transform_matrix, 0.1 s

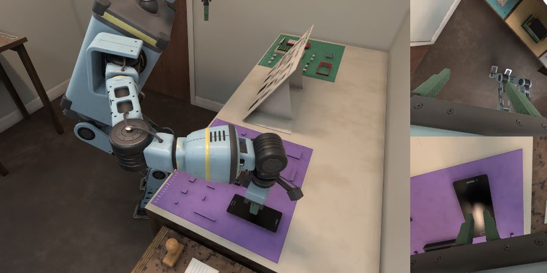R 475 -604 44, -1 0 -100, -46 -89 0, 20. L 345 429 209, 0 0 -100, 0 -100 0, 110. Base. Camera 332 -1022 689, 0 74 -68, 100 0 0
right matrix: 0.889 -0.457 -0.014 0.475 -0.457 -0.889 0.005 -0.604 -0.015 0.003 -1.000 0.044; gripper: 0.020
left matrix: 1.000 0.001 0.000 0.345 0.001 -1.000 0.000 0.429 0.000 0.000 -1.000 0.209; gripper: 0.110
base: 0.000 0.000 0.000

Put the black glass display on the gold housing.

right matrix: 0.889 -0.457 -0.014 0.475 -0.457 -0.889 0.004 -0.603 -0.014 0.003 -1.000 0.042; gripper: 0.060
left matrix: 1.000 0.001 0.000 0.345 0.001 -1.000 0.000 0.429 0.000 0.000 -1.000 0.208
